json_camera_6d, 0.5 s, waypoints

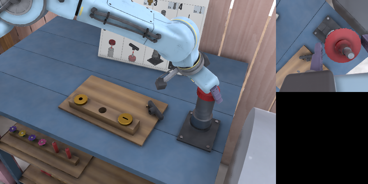R 174 -26 725, 45 47 76, 46 60 -65, 70. Camera 1483, -1 -72 -69
{"arm": {"position": [0.174, -0.026, 0.725], "rotation": [0.763, -0.644, -0.052, 0.462, 0.600, -0.653], "gripper": 0.070}}

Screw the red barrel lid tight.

{"arm": {"position": [0.161, -0.013, 0.709], "rotation": [0.293, -0.923, 0.251, 0.939, 0.227, -0.260], "gripper": 0.070}}
